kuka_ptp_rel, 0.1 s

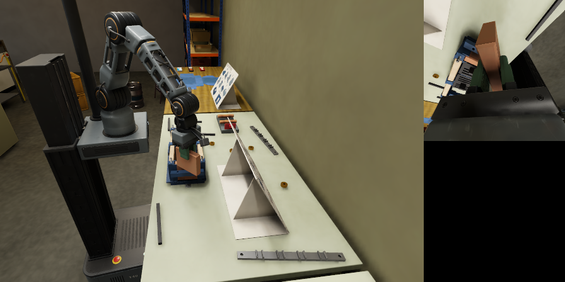R joints 51 23 111 0 45 2, 329 -327 216, 1 -1 -100, -80 -60 0, 22. Torso joints 579. Base. Camera 238 -1019 682, 22 83 -51, 97 -24 2

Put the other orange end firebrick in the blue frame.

PTP_REL {A1 -2.66, A2 -3.22, A3 2.95, A4 -0.19, A5 0.08, A6 0.03}
GRIP(0.2)
